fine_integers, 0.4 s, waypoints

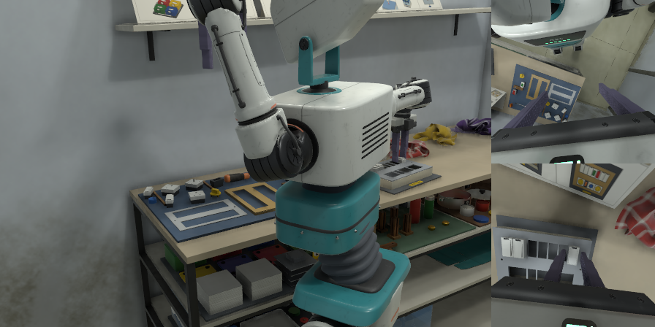R 112 -820 59, 0 0 -100, -35 -93 0, 37. L 303 37 518, 0 0 -100, 0 100 0, 128. Base. Camera -398 989 634, 54 -78 -31, -83 -56 -4
11170,-82033,5861,30888,-5666,-26,3690,30277,3670,51778,7,31400,-4,12800,0,0,0

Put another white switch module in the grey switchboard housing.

11415,-81690,7441,30908,-5593,-42,3684,30282,3686,51763,5,31400,-8,12800,-2,-3,-5
